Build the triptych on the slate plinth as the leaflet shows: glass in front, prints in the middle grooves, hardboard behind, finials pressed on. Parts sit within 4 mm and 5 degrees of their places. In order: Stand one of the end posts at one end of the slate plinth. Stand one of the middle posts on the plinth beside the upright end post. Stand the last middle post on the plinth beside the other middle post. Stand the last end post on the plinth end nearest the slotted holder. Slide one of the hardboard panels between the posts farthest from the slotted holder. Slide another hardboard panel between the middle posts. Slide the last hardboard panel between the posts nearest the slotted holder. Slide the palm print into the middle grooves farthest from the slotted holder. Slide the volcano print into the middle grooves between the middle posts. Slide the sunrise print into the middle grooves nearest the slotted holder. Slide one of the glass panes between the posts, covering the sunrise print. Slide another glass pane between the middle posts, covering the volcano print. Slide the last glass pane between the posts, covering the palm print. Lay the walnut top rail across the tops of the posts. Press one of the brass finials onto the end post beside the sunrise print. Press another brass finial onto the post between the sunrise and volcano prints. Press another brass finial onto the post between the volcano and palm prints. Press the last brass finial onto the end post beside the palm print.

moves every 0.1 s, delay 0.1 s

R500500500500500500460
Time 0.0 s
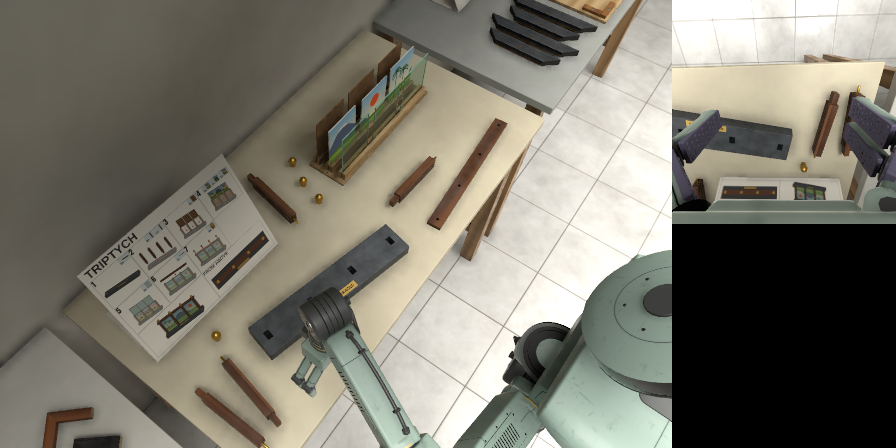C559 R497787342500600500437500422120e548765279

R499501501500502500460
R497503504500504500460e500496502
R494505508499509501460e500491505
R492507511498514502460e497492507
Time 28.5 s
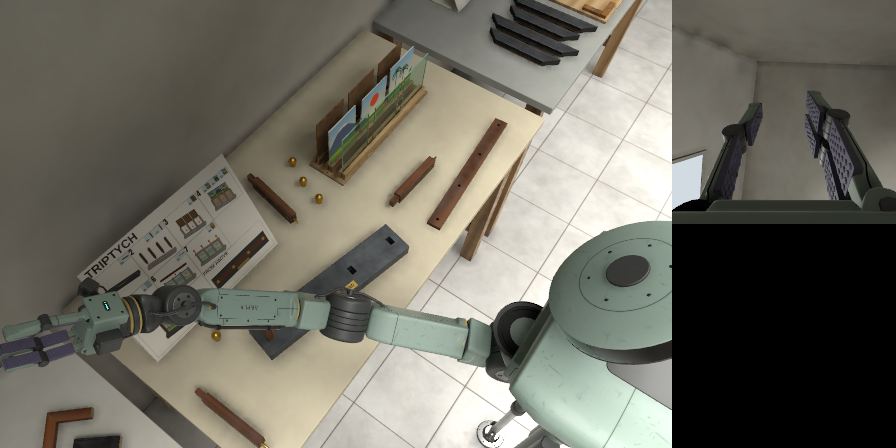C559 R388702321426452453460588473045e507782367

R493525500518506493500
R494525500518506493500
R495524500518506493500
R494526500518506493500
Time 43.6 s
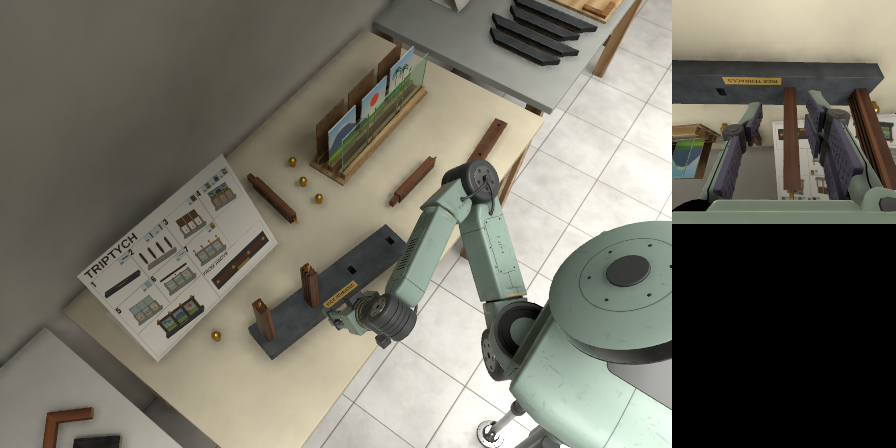C559 R505807379462582543425500434045e574760431

R502500499
R500500500
hold
B501499501
B502496501
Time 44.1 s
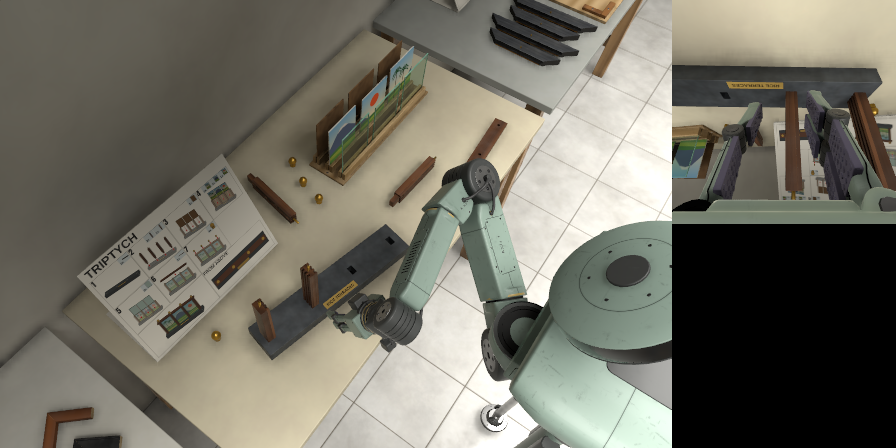C559 R507807378462582543425500434045e574759431

B503491500
B505485500
B507480500
B509475500
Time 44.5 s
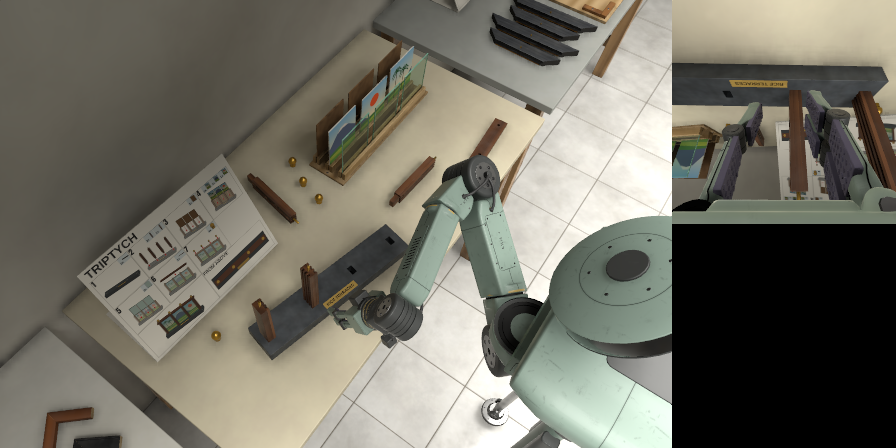C559 R508807381462582543425500434045e574759434

B510471500
B512467500
B513464500
B514461500
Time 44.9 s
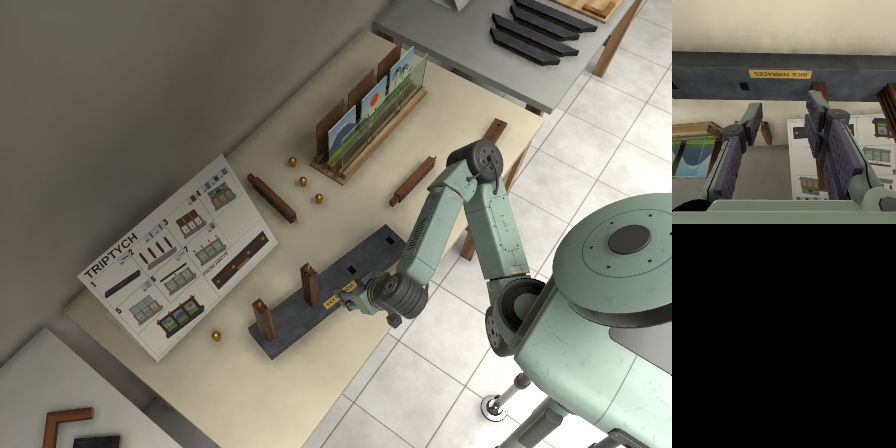C559 R511807393462582543425500434045e578759446

B515458501
B516456501
B517455500
B517455500
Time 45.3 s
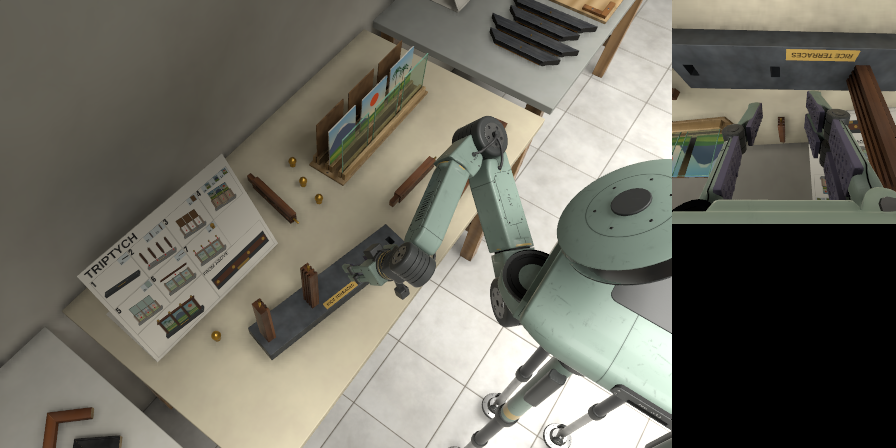C559 R516807410462582543425500434045e583759463

B516455500
B516455501
B516455500
B516456500
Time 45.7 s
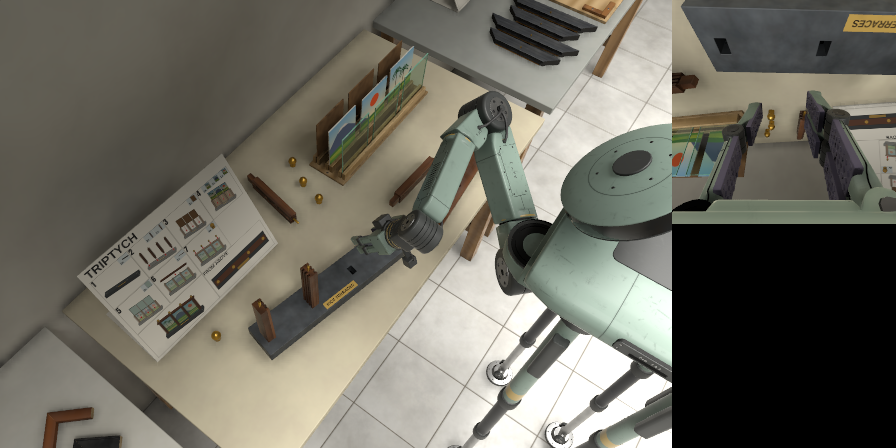C559 R522807429462582543425500434045e589759482

B515459500
B513463501
B512466501
B511470500
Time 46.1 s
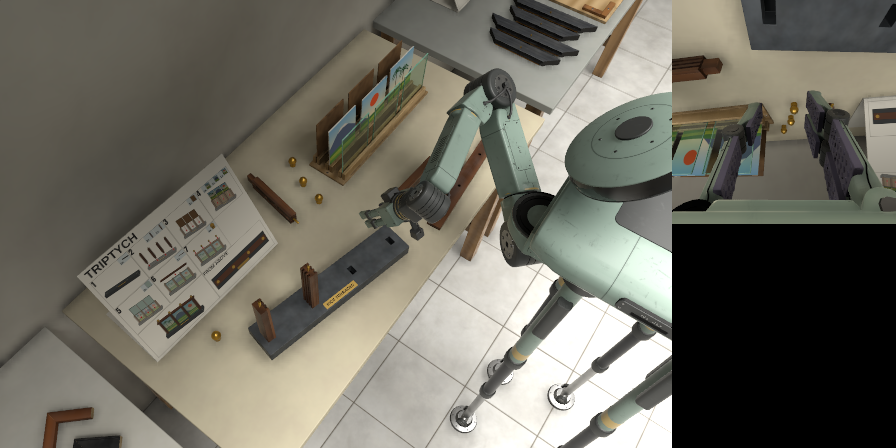C559 R527807446462582542425500434045e594759499

B510473500
B508478500
B506483500
B504488500
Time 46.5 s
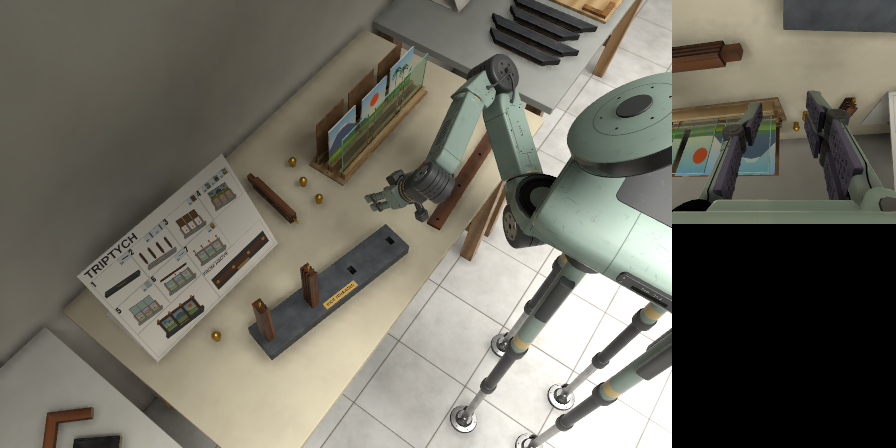C559 R530807457462582542425500434045e597759510

B502493500
hold
hold
hold
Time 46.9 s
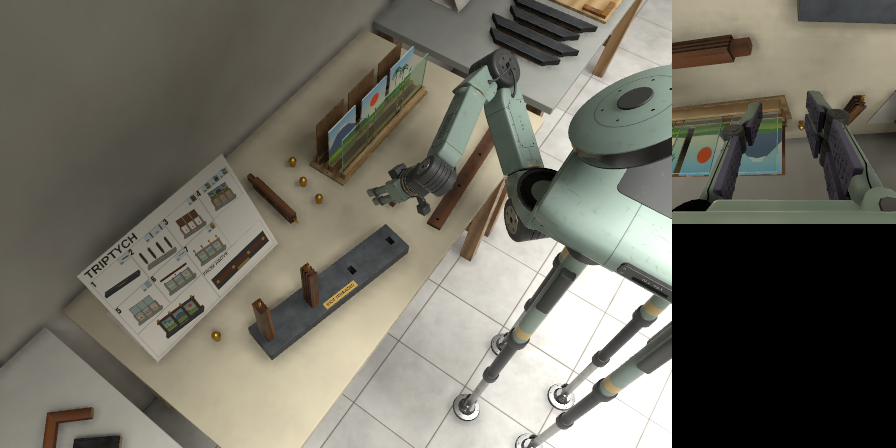C559 R532807461462582542425500434045e598759514

hold
hold
R492501501
R483503503
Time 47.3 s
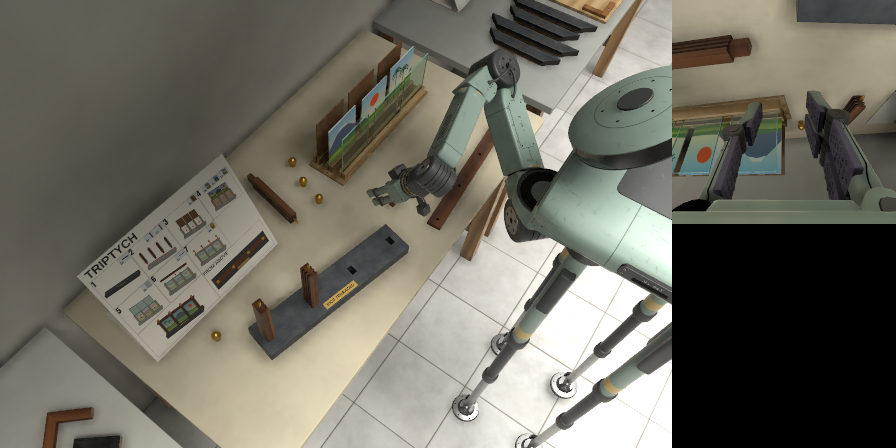C559 R531807460462582543425500434045e598759513

R469506505501500501500
R458508506
R452509507502499502500
R449510507
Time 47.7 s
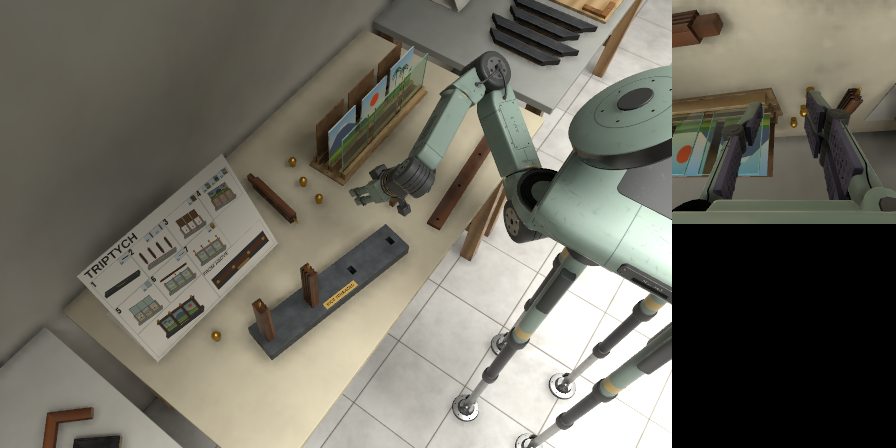C559 R518810463462582544425500434045e592760512

R449509507502499502500
R448509508e472509491
R449509508501499502500e473511491
R449510508501499503500e473512490
